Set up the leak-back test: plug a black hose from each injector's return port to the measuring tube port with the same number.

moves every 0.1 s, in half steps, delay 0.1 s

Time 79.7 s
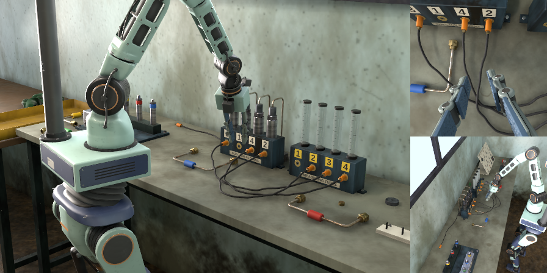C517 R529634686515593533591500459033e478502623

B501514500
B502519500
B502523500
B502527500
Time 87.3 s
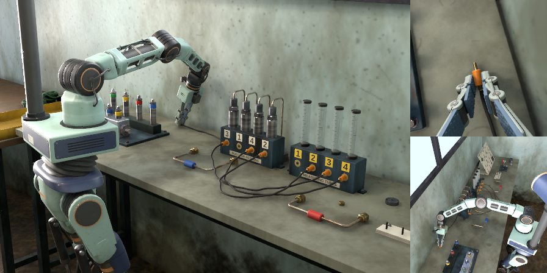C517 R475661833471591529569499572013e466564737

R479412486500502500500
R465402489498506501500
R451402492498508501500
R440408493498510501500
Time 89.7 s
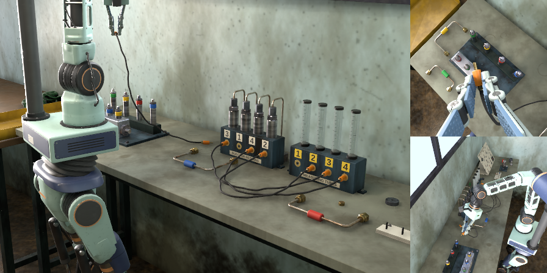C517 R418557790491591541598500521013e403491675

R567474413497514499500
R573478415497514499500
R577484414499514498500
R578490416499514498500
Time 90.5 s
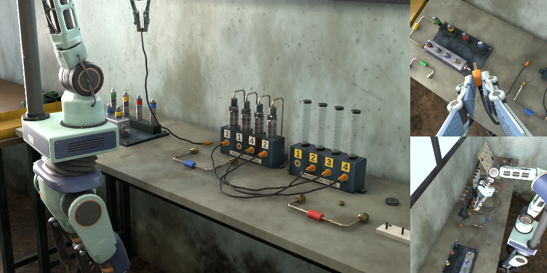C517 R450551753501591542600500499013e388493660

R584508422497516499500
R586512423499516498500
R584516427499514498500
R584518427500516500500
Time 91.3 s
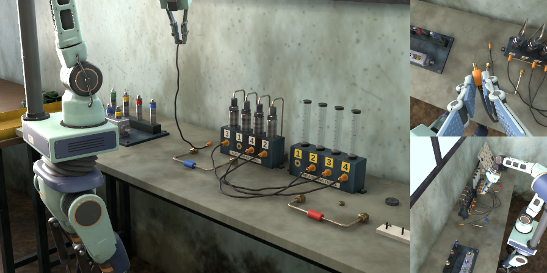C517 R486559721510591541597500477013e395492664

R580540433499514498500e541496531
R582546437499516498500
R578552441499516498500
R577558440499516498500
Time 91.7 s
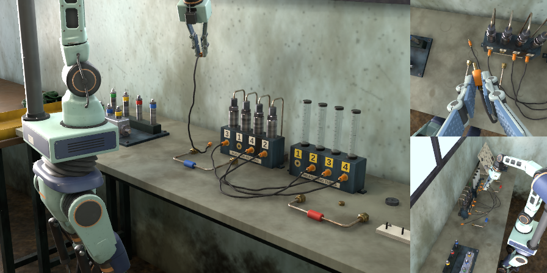C517 R503569707514591540594500466013e406491670

R576562442499516498500
R573568446499516498500
R572570451499516498500
R568572453499516498500
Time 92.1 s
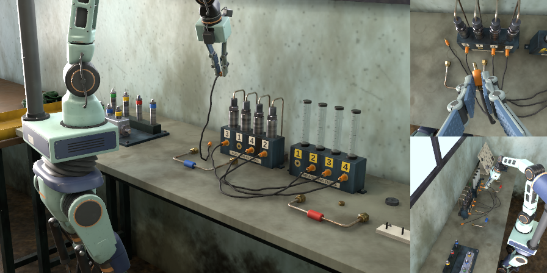C517 R519584694519591538590500456013e422493674

R567578456499516498500
R565580459499516498500
R564582462499516498500
R563586465500516500500
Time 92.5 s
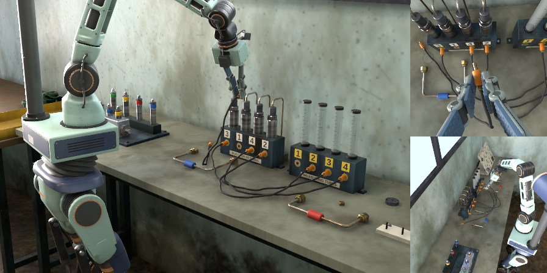C517 R533601685523591535584500446013e440498676

R559588467500516500500
R557590470499514498500
R556592473501514497500
R558592477501514497500
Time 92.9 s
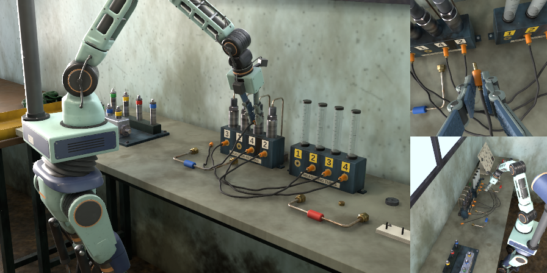C517 R545621678526591533578500437013e457507675

R557594479499514498500
R558594485499510498500
R562592488499508498500
R563586496
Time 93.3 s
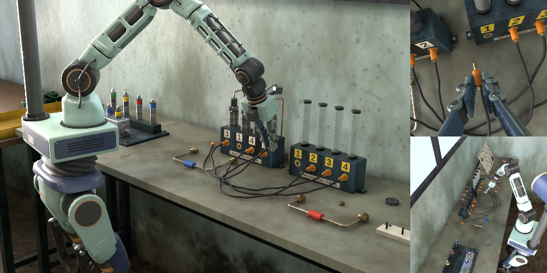C517 R558642673529591530573500431013e473521672

R562574506e559574501
R553548520e540556511
R540522529e524536515
R528506528e513522516
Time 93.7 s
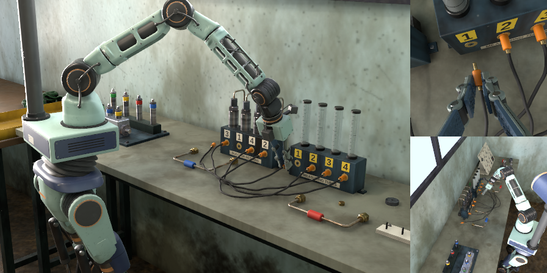C517 R569654676529591530572500431013e483534674

R519500519e508512511
R510500511502500499500e503504505
hold
hold
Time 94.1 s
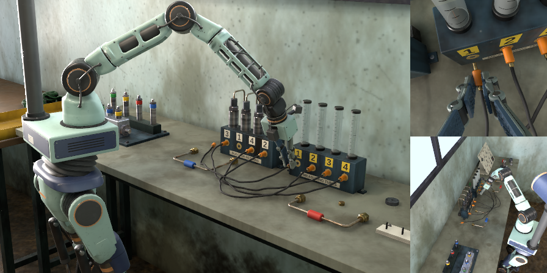C517 R572654678530591530572499431013e484536675

hold
R503500505499500503500
R507502510497500504500
R511502512
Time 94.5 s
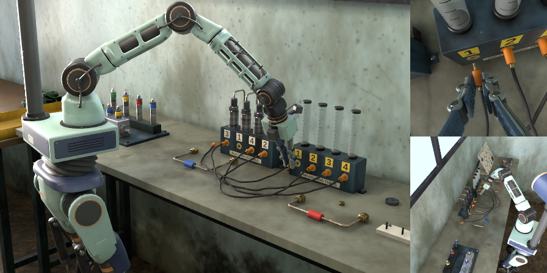C517 R572654679528591530572500431013e484537677

R511502512
R516498517502500499500
R518498522504500498500
R521496532504500495500
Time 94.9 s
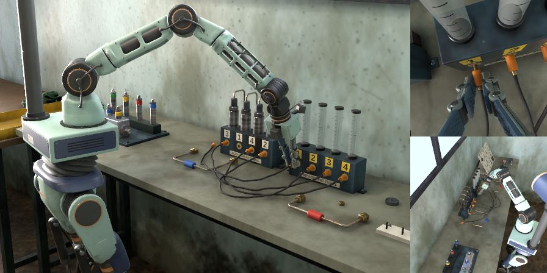C517 R575654682528591529572500431013e486539678

R521494536506498495500
R524494542508498494500
R526494545509498491500
R524492542
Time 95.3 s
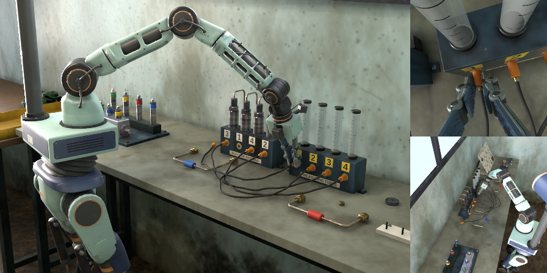C517 R576654683529591530572500431013e486540678

R525492543
hold
R521492541
R513494525507498496500
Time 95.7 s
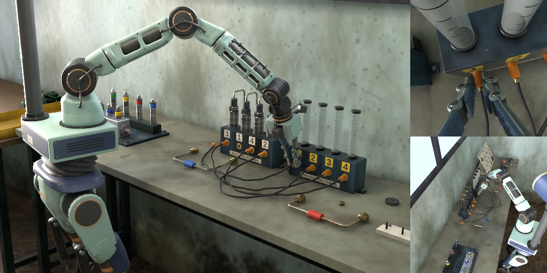C517 R576654683529591529572499431013e486540679

R504496507502500499500
R497498499500500500500
R493498495
R493498495501500502500
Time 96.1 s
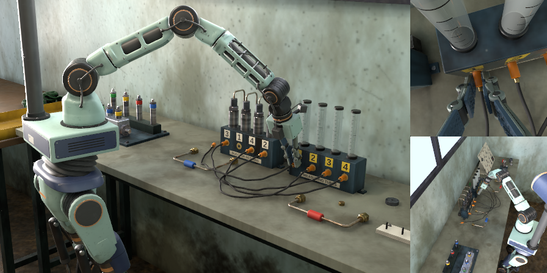C517 R576654683529591529572499431013e486539679

hold
hold
R493498495501500502519
hold
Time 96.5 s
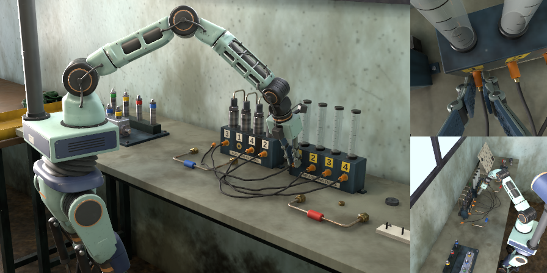C517 R576655683528591529572500430016e486539678

hold
hold
R500500500
R495488496
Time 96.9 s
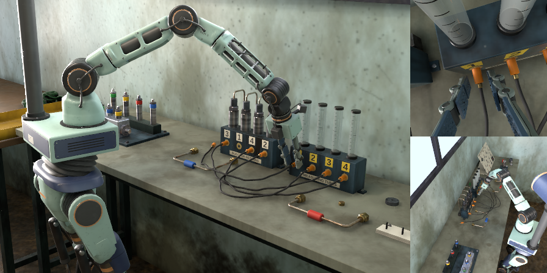C517 R575654682528591530572500430032e486539678

R489474492
R475458491
R459450495500498500500
R433458510500494500500
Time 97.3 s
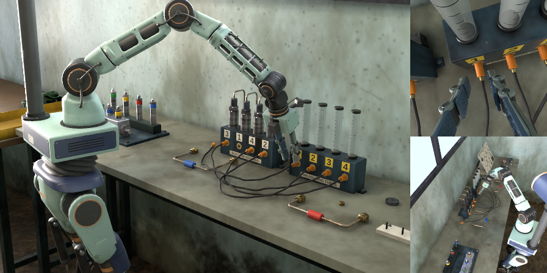C517 R570646680528591530572500431032e481531677

R412472530498490501500e447434514
R402488547498488501500e447442519
R404498557500486500500e451450514
R405502561501486502500
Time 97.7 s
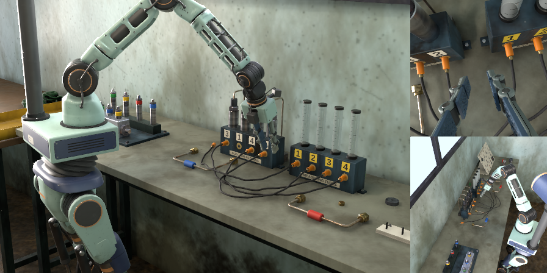C517 R550642690527591532578499437032e469517680

R408504562499486503500
R409506568499486503500
R411508567501486502500
R411510571501486502500
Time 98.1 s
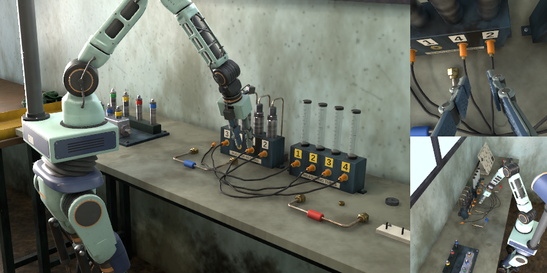C517 R530644704523591534584500445032e460510682

R415508571499486503500
R416508578499486503500
R422510579501486502500
R429510585501488502500
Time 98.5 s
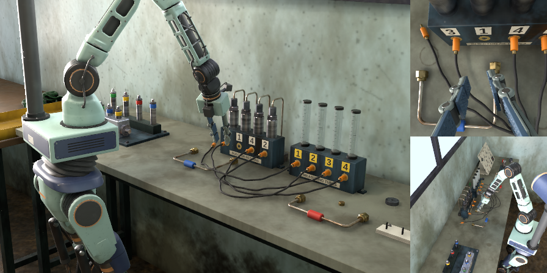C517 R512645720519592535589500454032e454506684

R436508592500486500500e486496534
R448506599500486500500e488502547
R463504603501486502500
R486496607501486502500
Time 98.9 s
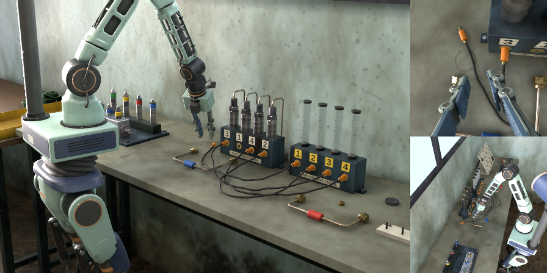C517 R501647741515592537593500463032e452507694

R507492605500488500500
R527512583500490500500
R541538557500490500500
R537544532
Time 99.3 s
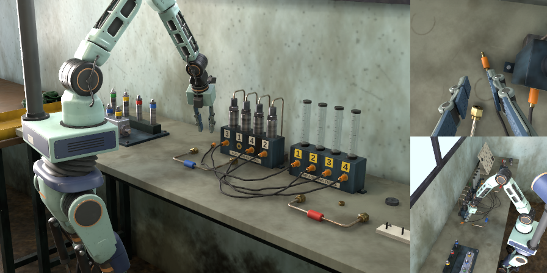C517 R506650760511592537596500471032e454514707

R520532517
R509514504
R504504500502500499500
hold
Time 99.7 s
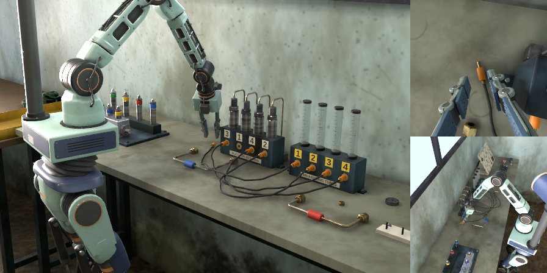C517 R509654762511592538596500472032e458518708

hold
R503510501500500500492
R505522502
R506538503
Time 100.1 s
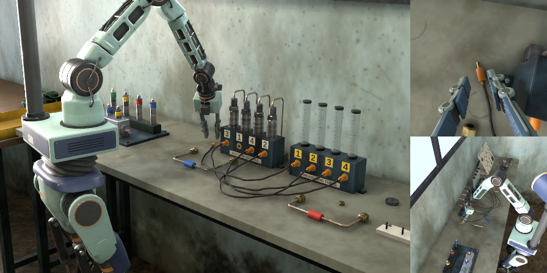C517 R509657762511592538596500472026e460519708

R505546506
R504538507
R503522505
R501508502
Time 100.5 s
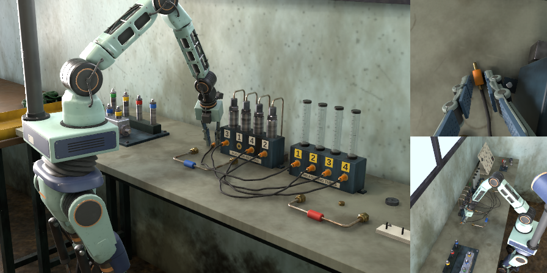C517 R510664763511592538596500472024e466525709

hold
hold
R498500501498500501476
hold
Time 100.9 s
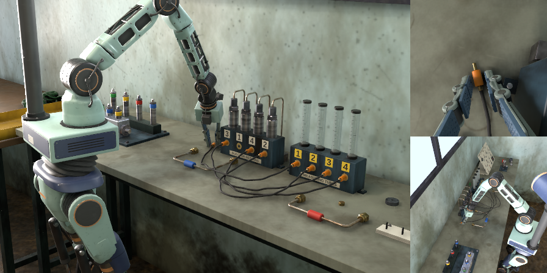C517 R510665763511592538596500472022e466525709

R500500500
hold
hold
hold
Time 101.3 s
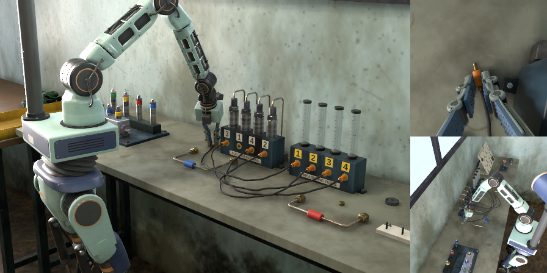C517 R510665763511592537596500472014e465525710

hold
hold
R500488500e488490504
R499470498e477480503
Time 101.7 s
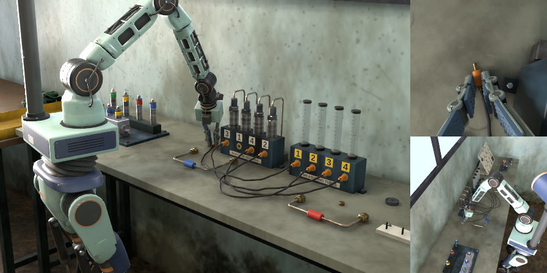C517 R510664763511592537596500472013e465524710

R498446492500502500500e462464500
R499426485500506500500e446450497
R497410477500510500500e434442490
R498402470500514500500e427440482
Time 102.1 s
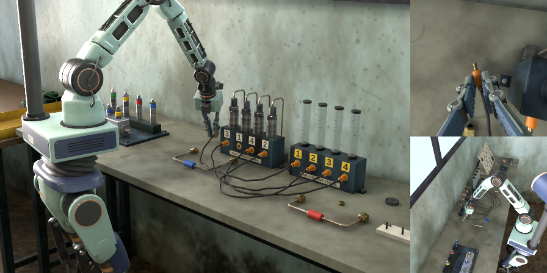C517 R510649760513592537595500468013e454514708

R498398462500516500500
R499400455500518500500
R499412442498516501500
R500426426498516501500
